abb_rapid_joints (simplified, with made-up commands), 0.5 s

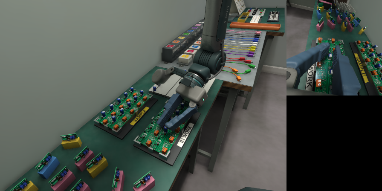R joints -3 66 113 103 58 0, 496 233 56, 14 84 -53, 99 -16 1, 15. Torso joints 316. Base. Camera 285 518 424, 57 -57 -59, -75 -65 -9
MoveAbsJ [-3.4,66.3,113.5,103.0,58.0,-0.3], v10, fine, tool0;
g_MoveTo 15.0;
Set_torso [315.8];
Set_base [0.0,0.0,0.0];

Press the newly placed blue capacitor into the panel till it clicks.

MoveAbsJ [-2.4,67.1,114.5,103.1,58.4,-2.3], v40, fine, tool0;
Set_base [0.0,0.2,0.0];
